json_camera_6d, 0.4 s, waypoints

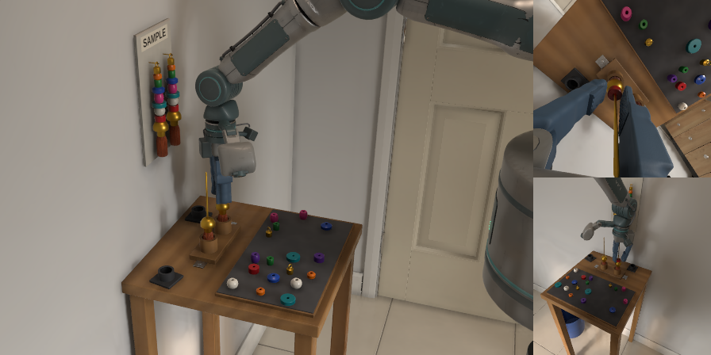R -94 42 1471, 1 93 38, 28 36 -89, 25. Base. Camera 1609, 1 -89 -45
{"arm": {"position": [-0.094, 0.042, 1.471], "rotation": [0.961, -0.112, 0.253, 0.277, 0.363, -0.890], "gripper": 0.025}, "base": [0.000, 0.000, 0.000]}

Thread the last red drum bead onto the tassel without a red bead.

{"arm": {"position": [-0.041, 0.038, 1.469], "rotation": [0.961, -0.111, 0.253, 0.277, 0.363, -0.890], "gripper": 0.025}, "base": [0.000, 0.000, 0.000]}
